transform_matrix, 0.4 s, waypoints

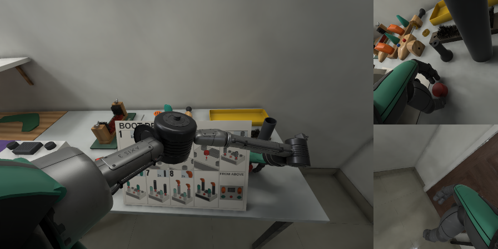R 438 -397 234, -1 1 -100, 82 -57 -1, 68, tips 15 5 124, 23 88 126, 6 88 125, -10 40 66, -21 39 60. L 536 -5 24, 1 1 -100, -43 -90 -1, 39, tips 15 -21 125, 24 -75 125, 6 -74 126, -10 -40 66, -22 -39 59. Base. Head 27 33. Camera 138 40 538, 66 38 -64, 45 -89 -6
right matrix: 0.575 0.818 -0.006 0.438 0.818 -0.575 0.006 -0.397 0.001 -0.009 -1.000 0.234; gripper: 0.068; thumb: 0.015 0.005 0.124; index: 0.023 0.088 0.126; middle: 0.006 0.088 0.125; ring: -0.010 0.040 0.066; little: -0.021 0.039 0.060
left matrix: 0.903 -0.429 0.007 0.536 -0.429 -0.903 0.007 -0.005 0.003 -0.009 -1.000 0.024; gripper: 0.039; thumb: 0.015 -0.021 0.125; index: 0.024 -0.075 0.125; middle: 0.006 -0.074 0.126; ring: -0.010 -0.040 0.066; little: -0.022 -0.039 0.059
base: 0.000 0.000 0.000
head: 0.471 0.583

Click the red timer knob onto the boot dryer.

right matrix: 0.575 0.818 -0.006 0.437 0.818 -0.575 0.006 -0.396 0.001 -0.009 -1.000 0.234; gripper: 0.069; index: 0.023 0.089 0.126
left matrix: 0.903 -0.429 -0.001 0.536 -0.429 -0.903 0.002 -0.005 -0.001 -0.001 -1.000 0.022; gripper: 0.025; thumb: 0.015 -0.028 0.125; index: 0.024 -0.067 0.125; middle: 0.006 -0.065 0.126; little: -0.021 -0.039 0.059
